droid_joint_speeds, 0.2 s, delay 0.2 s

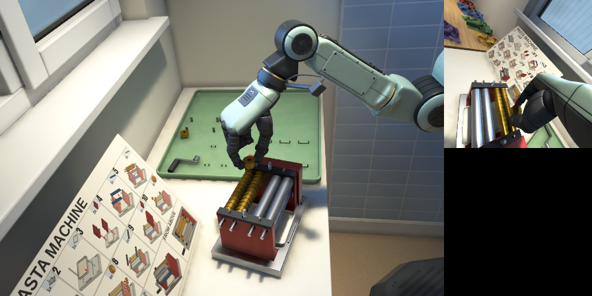R joints -57 22 106 12 -92 -16, 346 530 191, 1 1 -100, 21 98 1, 9, tips 19 38 148, 21 77 150, 8 54 76, -14 52 68. Torso joints 689. Base. Camera -211 913 720, 70 -40 -59, -56 -82 -11

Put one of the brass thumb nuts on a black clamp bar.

[-0.36, 0.09, -0.23, -0.25, 0.19, 0.30, 1.00, 0.000, 0.000, 0.000, 0.000, 0.000, 0.000, 0.000, 0.000, 0.000, 0.000, 0.000, 0.000, 0.000, 0.000, 0.000, 0.00]
